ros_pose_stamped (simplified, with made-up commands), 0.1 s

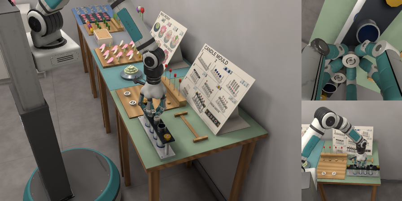R 328 -457 121, 0 0 -100, 82 -58 0, 27, tips 0 -23 146, 21 -7 146, 12 17 146, -13 16 146, -22 -7 146. Camera -177 -1219 799, 45 69 -56, 84 -54 0
pose: {position: {x: 0.3276, y: -0.4567, z: 0.1207}, orientation: {x: -0.887, y: -0.461, z: 0.001, w: 0.002}}
gripper: {position: 0.0268}
thumb: {thumb_x: 0.0000, thumb_y: -0.0233, thumb_z: 0.1462}
index: {index_x: 0.0207, index_y: -0.0066, index_z: 0.1459}
middle: {middle_x: 0.0118, middle_y: 0.0166, middle_z: 0.1462}
ring: {ring_x: -0.0127, ring_y: 0.0163, ring_z: 0.1460}
little: {little_x: -0.0217, little_y: -0.0070, little_z: 0.1462}

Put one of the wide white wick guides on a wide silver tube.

pose: {position: {x: 0.3275, y: -0.4571, z: 0.1241}, orientation: {x: -0.887, y: -0.461, z: 0.001, w: 0.002}}
gripper: {position: 0.0298}
thumb: {thumb_x: 0.0000, thumb_y: -0.0246, thumb_z: 0.1461}
index: {index_x: 0.0218, index_y: -0.0071, index_z: 0.1458}
middle: {middle_x: 0.0131, middle_y: 0.0184, middle_z: 0.1460}
ring: {ring_x: -0.0141, ring_y: 0.0180, ring_z: 0.1463}
little: {little_x: -0.0226, little_y: -0.0075, little_z: 0.1463}
